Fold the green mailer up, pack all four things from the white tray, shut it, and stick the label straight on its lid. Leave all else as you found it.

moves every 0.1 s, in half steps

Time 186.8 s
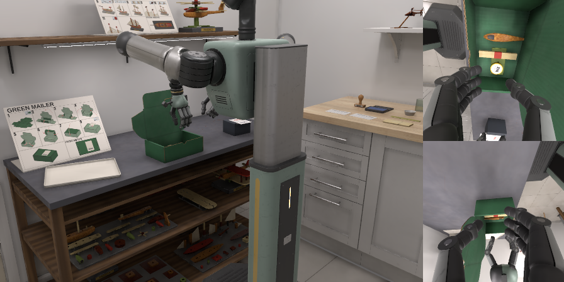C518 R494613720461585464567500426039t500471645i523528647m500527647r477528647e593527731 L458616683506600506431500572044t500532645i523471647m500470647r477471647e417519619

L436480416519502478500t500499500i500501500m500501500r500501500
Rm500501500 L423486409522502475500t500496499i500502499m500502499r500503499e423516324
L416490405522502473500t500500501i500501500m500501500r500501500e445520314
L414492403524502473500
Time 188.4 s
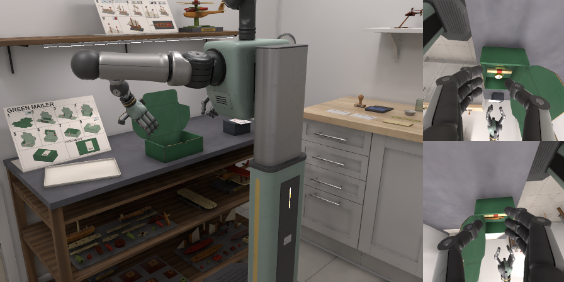C518 R493613719460585465567500426040t500471645i523528647m500528647r477528647e593527731 L427612646539585536433499574040t500530645i523472647m500472647r477472646e401531548

hold
R501498498
B495502500
B483507500
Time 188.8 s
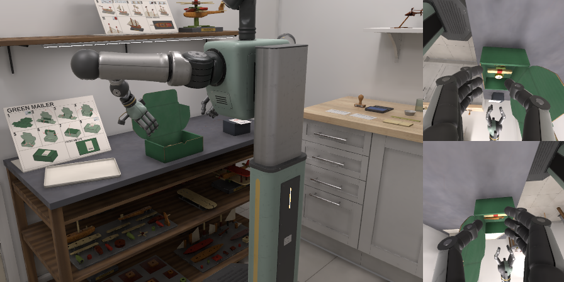C518 R494613719460585464567500426040t500471645i523528647m500528647r477528647e594527730 L427612646539585536433500574040t500530645i523472647m500472647r477472646e401531547

L503498495500500500500 B470513500
B463517499
B466515499
L499498496 B478510500
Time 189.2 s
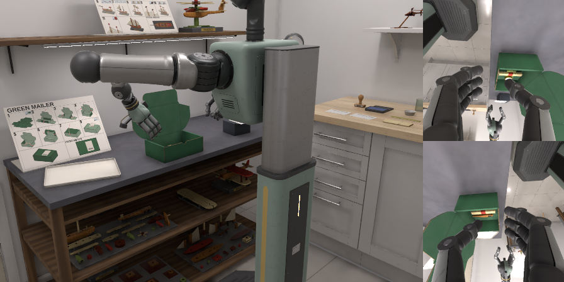C518 R500611701460585465567501425040t500471645i523528647m500528647r477528647e599527715 L433611628539585536433499574040t500530645i523472647m500472647r477472646e406531532

hold
hold
hold
hold
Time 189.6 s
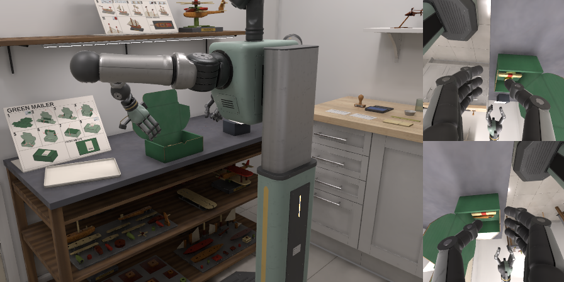C518 R498614704460585464567500425040t500471645i523528647m500528647r477528647e598527714 L432613631540585535433500574040t500530645i523472647m500472647r477472646e406531532

hold
hold
hold
hold
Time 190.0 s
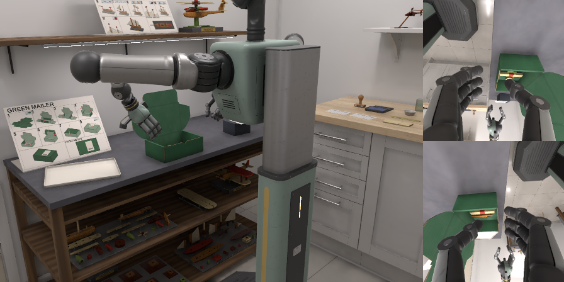C518 R499612702460585465567501425040t500471645i523528647m500528647r477528647e599527713 L433612629539585536433499574040t500530645i523472647m500472647r477472646e406531531

hold
hold
R486454502510500499500t500503500i500497500m500497500r500496500 L456492529508500490500
R471412506520502497500i500499500m500499500r500498500 L410484558515500479500
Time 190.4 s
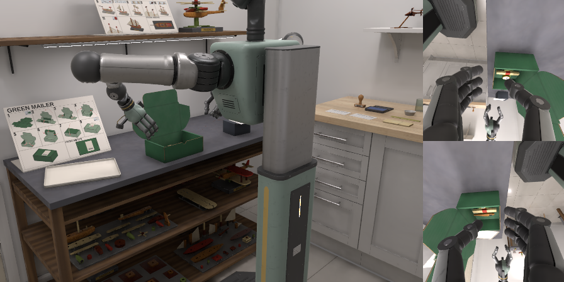C518 R497606703460586469567504425038t500471645i523527647m500527647r477527647e598525713 L426611634544581539433501574040t500530645i523472647m500472647r477472646e406531532

R459400509524502496500t500507498i500496499m500496499r500496499 L398484567518500474500
R455408510521502494500t500502500i500498500m500498500r500498500 L408490565516498477500
R455414508519502495500t500504499r500498500e444436491 L423492560515498479500
R458422505519502493500t500499500 L439492556513498480500t500499500i500502500m500502500r500501500
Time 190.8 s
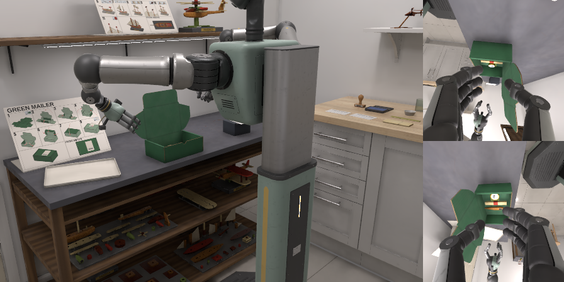C518 R487587706464592484566513426032t500475644i523525646m500525646r477524647e589513712 L407609648557567547433504574040t500530645i523473647m500472647r477472646e404534546

R456428506519502493500t500499500 L451494555511498480500t500496500i500505500m500505500r500504500
R452438505517502493500 L459496555510498483500
R450448505514502492500 L471498552508498483500t500496500i500505500m500505500r500504500
R450460505512502491500r500501500 L482500546506498486500t500496500i500505500m500505500r500504500
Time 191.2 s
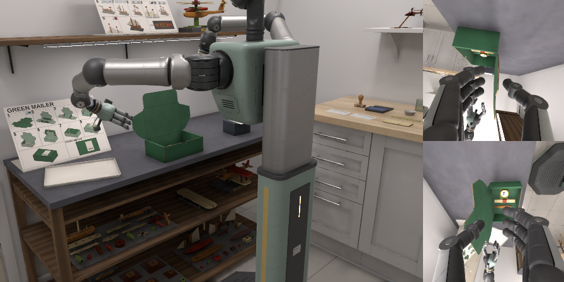C518 R476575708470595495565517426033t500475644i523525647m500525647r477524647e575501708 L398608660565555552434508574031t500526645i523478647m500477647r477476646e404539563

R449470504512502492500 L499500535504500493500t500496500i500505500m500505500r500504500
R449480502512502492500 L518500526503500497500t500496500i500505500m500505500r500504500
R447488502512502491500 L534504526t500496500i500505500m500505500r500504500
R444494501509502489500 L541510528t500496500i500505500m500505500r500504500
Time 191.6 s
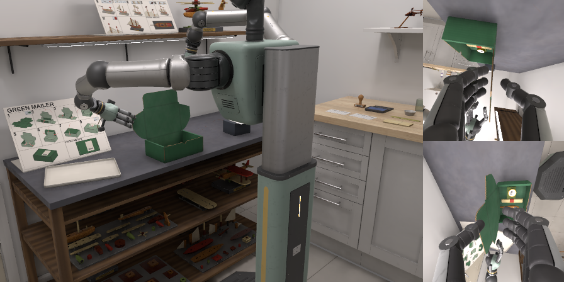C518 R464571709476597504566519427033t500474644i523525647m500525647r477525647e558495702 L403609667567552553434509575021t500522645i523483647m500483647r477480646e405542568

R440500500507502488500 L534510526t500496500i500505500m500505500r500504500
R436502501507502488500 L526508520t500496500i500505500m500505500r500504500
R434504499506502486500 L515504510t500496500i500505500m500505500r500504500
R437502496506502486500 Lt500496500i500505500m500505500r500504500
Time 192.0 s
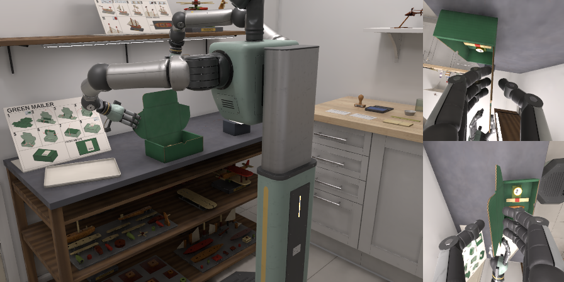C518 R449572709487599508567515427033t500474644i523525647m500525647r477525647e535494691 L407611671567553553434509574012t500518645i523488647m500488647r477485646e406544570

R457500495506502490500 Lt500496500i500505500m500505500r500504500
R480500495 L503496497t500496500i500506500m500505500r500504500
R498500501 Lt500496501i500506500m500506500r500504501
Lt500496500r500504500
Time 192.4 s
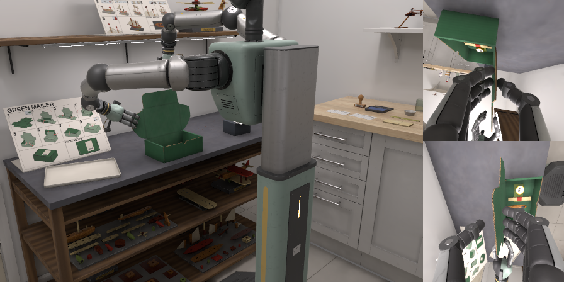C518 R444572709490599510567514427033t500474644i523525647m500525647r477525647e525496683 L407611671566553553434509574002t500514645i523494647m500494647r477489647e405544569

Lt500496500r500505500
Lt500500499r500506500
Lt500499500i500502499r500501500
Lt500494498i500505498m500504498r500501499
